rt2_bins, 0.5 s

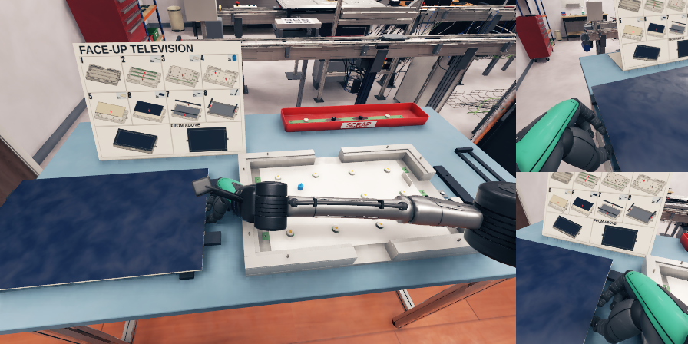R 437 65 7, 0 54 -84, 100 0 0, 8, tips 15 31 124, 15 62 126, 6 44 74, -10 40 66, -21 39 60. L 436 536 6, 0 -55 -84, -100 0 0, 8, tips 15 -30 124, 15 -63 126, 6 -44 74, -10 -40 66, -21 -39 60. Base. Head -6 40. Camera 131 -9 446, 69 -8 -72, -10 -99 1

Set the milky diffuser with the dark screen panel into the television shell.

0 128 136 128 128 128 128 234 128 128 128 128 128 128 128 128 128 128 128 128 128 128 128 128 120 128 128 128 128 233 128 128 128 128 128 128 128 128 128 128 128 128 128 128 128 128 128 128 128 128
